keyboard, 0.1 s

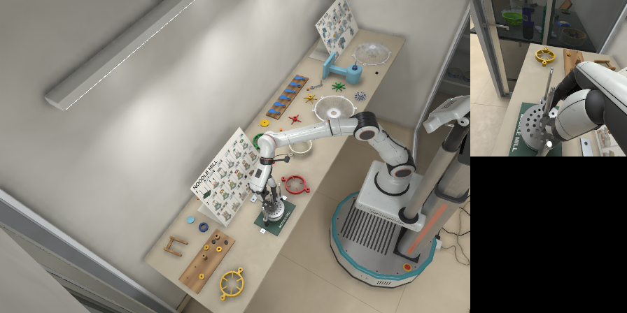R -44 1395 747, 28 90 -32, -75 0 -66, 1, tips 17 51 176, 23 82 178, 10 64 89, -14 61 80, -31 59 73. Base. Camera 1527, -13 80 59, 99 16 0

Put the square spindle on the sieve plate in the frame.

> z8 thumb 1 -3 0 index 0 3 0 middle 0 -1 2 ring 1 -2 3 little 0 -1 2
